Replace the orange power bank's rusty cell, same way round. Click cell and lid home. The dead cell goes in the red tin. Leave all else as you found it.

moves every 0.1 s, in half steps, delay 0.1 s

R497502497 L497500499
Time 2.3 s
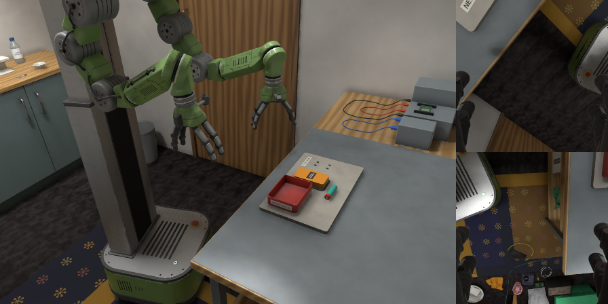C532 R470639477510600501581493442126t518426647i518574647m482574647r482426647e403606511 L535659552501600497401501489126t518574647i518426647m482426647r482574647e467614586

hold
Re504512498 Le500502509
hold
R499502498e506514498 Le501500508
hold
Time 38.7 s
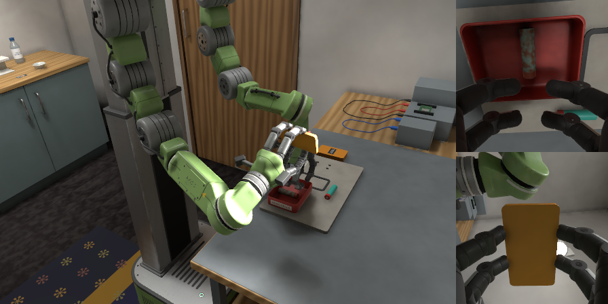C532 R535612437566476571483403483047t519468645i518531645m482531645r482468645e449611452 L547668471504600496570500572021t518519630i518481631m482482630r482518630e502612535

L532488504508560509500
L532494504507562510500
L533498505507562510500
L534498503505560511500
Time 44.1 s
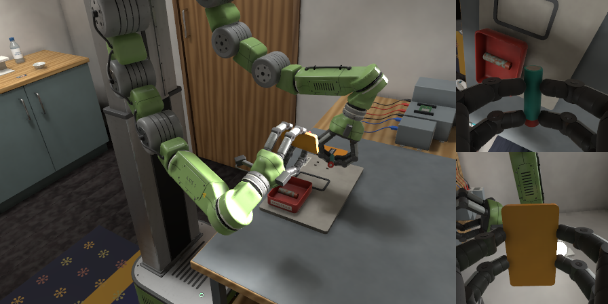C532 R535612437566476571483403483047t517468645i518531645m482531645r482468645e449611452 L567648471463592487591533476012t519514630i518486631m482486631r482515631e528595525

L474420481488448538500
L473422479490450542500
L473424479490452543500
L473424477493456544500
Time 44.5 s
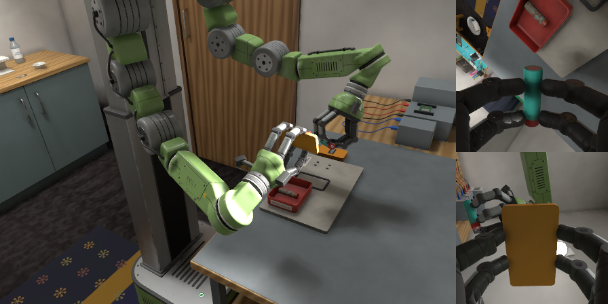C532 R535612437566476571483403483047t517468645i518531645m482531645r482468645e449611452 L561631466449578463582557505012t519514630i518486631m482486631r482515631e527589530

L469426474494458546500
L466428471494460551500
L459432466494464551500
L445440450496470545500
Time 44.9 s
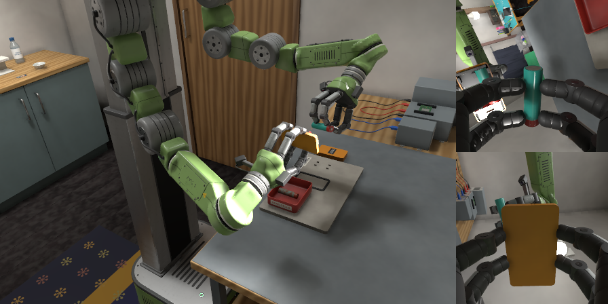C532 R535612437566476571483403483047t517468645i518531645m482531645r482468645e449611452 L555614460440556442553581524012t519514630i518486631m482486631r482515631e524586534

L433452435497478538500
L436480438498488525500
L450504450
L472510471
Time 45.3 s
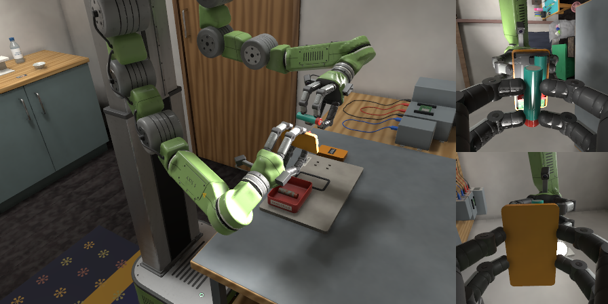C532 R535612437566476571483403483047t517468645i518531645m482531645r482468645e449611452 L542606447438541433529591529012t519514630i518486631m482486631r482515631e518588533

hold
hold
hold
L496502500500498500500
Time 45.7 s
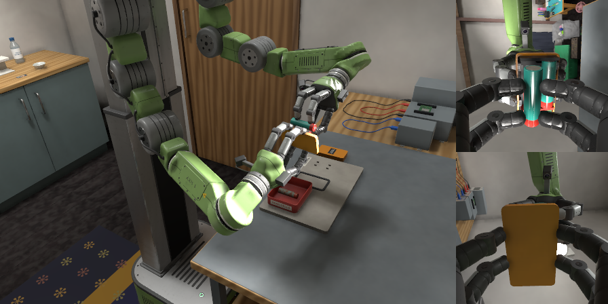C532 R536612437566476571483403483047t517468645i518531645m482531645r482468645e449611452 L541607445437540433528592528012t519514630i518486631m482486631r482515631e518588533

hold
L491502493
L484506483
L479510476
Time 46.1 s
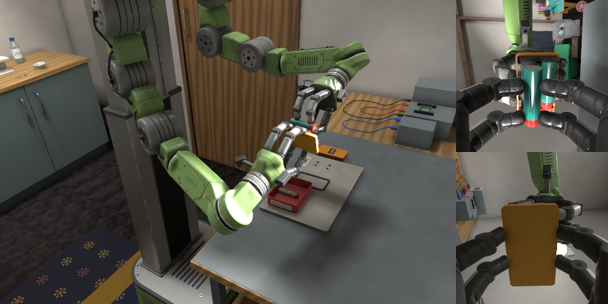C532 R535612437566476571483403483047t517468645i518531645m482531645r482468645e449611452 L540607444438540433528592529012t519514630i518486631m482486631r482515631e517589532

L478508479
L482506484
L486506489
L488504492
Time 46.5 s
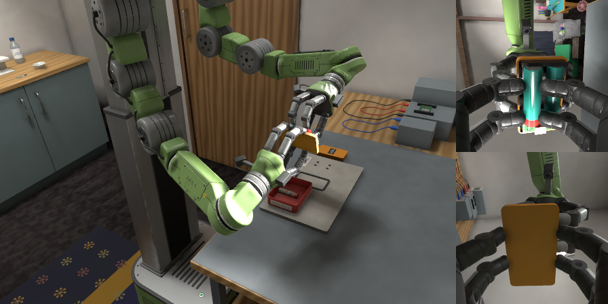C532 R535612437566476571483403483047t517468645i518531645m482531645r482468645e449611452 L537608441438540433528592529012t519514630i518486631m482486631r482515631e516589531

L487504490m501512494
L489504490
L490504491
hold
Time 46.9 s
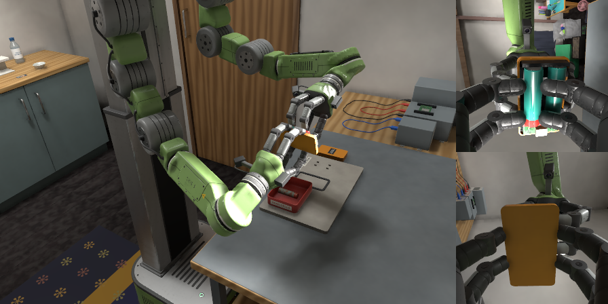C532 R535612436566475571482403483047t517468645i518531645m482531645r482468645e449611451 L536609439438540433528592529012t519515630i518487630m482487630r482515631e515590531

hold
L496502500t500495497i500509495m500509496r500489494
L499502503t500498499i500503498m500503498r500496498
L499500503t500501500i500499500m500499500r500501500
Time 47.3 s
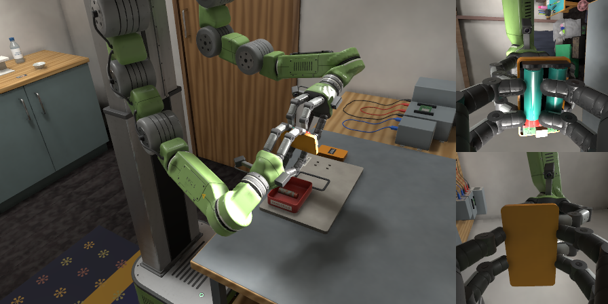C532 R535612437566476571483403483047t517468645i518531645m482531645r482468645e449611451 L536609439438540433528592529012t519515630i518487630m482487630r482515631e515590531

Lt500502500
L499500503t500503500i500498500m500498500r500503500
L502500504t500503500i500497500m500497500r500503500
L505500507i500496500m500497500
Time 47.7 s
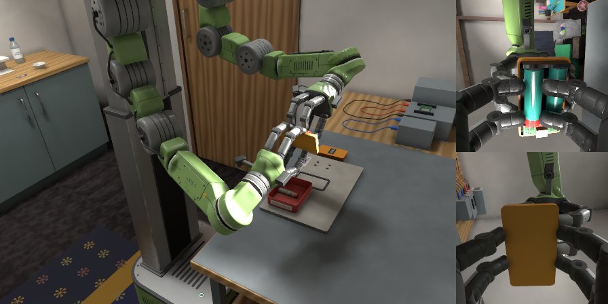C532 R535612437566476571483403483047t517468645i518531645m482531645r482468645e449611452 L536608440438540433528592529016t519517630i518485630m482485630r482516631e516590531

L507498510m500497500
L503498507
Lt500500501
hold
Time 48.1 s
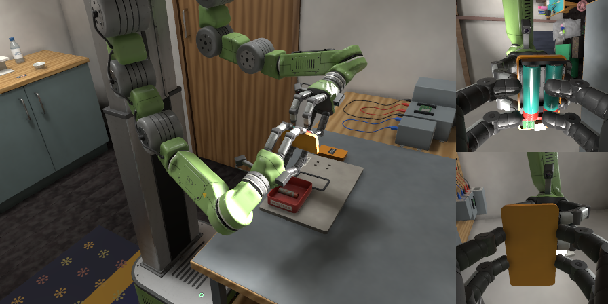C532 R535612437566476571483403483047t517468645i518531645m482531645r482468645e449611452 L538608442438540433528592529020t519518631i518482630m482482630r482518631e516589532

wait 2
Lt500497500i500503500m500502500r500497500
Lt500494500i500505500m500505500r500495500
Lr500495500
Lt500496500i500505500m500505500r500495500
Lt500497500i500505500m500505500r500495500
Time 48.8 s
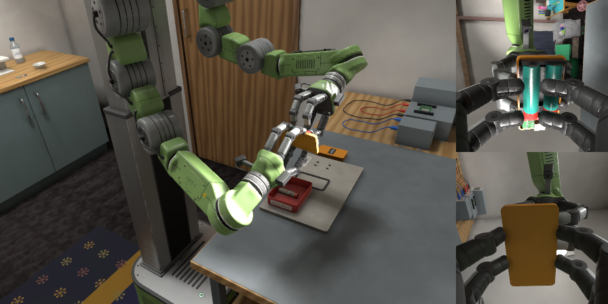C532 R535612437566476571483403483047t517468645i518531645m482531645r482468645e449611452 L538608442438540433528592529012t519513631i518486630m482486630r482514631e516589532

Lt500497500i500505500m500505500r500495500
Lt500497500i500505500m500505500r500495500
Lt500496500i500505500m500505500r500495500
Lt500496500i500505500m500505500r500495500
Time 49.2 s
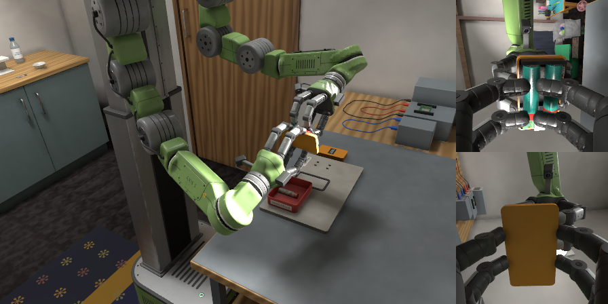C532 R535612437566476571483403483047t517468645i518531645m482531645r482468645e449611452 L538608442438540433528592529003t519510631i518491631m482491630r482509631e516589532

Lt500496500
Lt500497497i500506497m500506497r500493496
L494504496t500498498i500504498m500505498r500495497
L490504491t500498498i500504498r500495497
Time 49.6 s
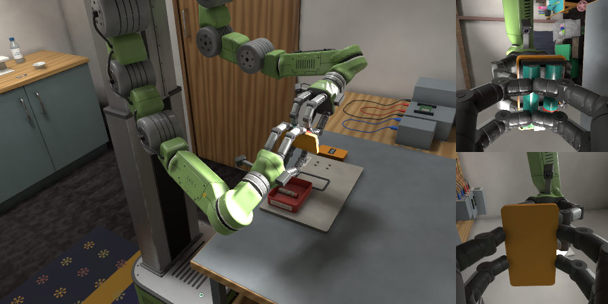C532 R535612437566476571483403483047t517468645i518531645m482531645r482468645e449611452 L538608442438540433528592529000t519507631i518495631m482494631r482506631e516589532

L487504490i500504498m500504498
L486504489
L485504487i500503498
Rt502548476i499439457m499439456r499562457 L483506486t500488491i500518487m500518486r500481486
